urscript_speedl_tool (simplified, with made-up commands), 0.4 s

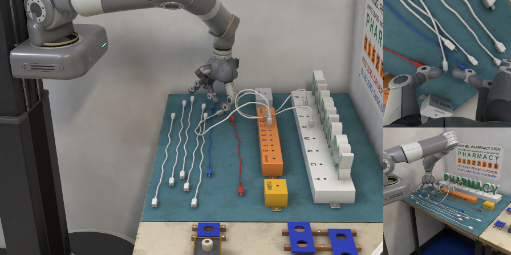R 67 827 1864, -5 100 7, -56 -9 83, 22, tips 0 -23 158, 30 122 159, 0 21 160, -30 125 157. Base. Camera 1660, -1 44 90, 100 3 0

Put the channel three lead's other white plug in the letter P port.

speedl(in_tool([-0.002, 0.002, 0.000, -0.01, -0.06, 0.50]), a=5)
rq_move(219)
set_thumb([0.000, 0.000, 0.000])
set_index([0.000, 0.000, 0.000])
set_middle([0.000, 0.000, 0.000])
set_ring([0.000, 0.000, 0.000])
set_base([0.000, 0.000, 0.000])
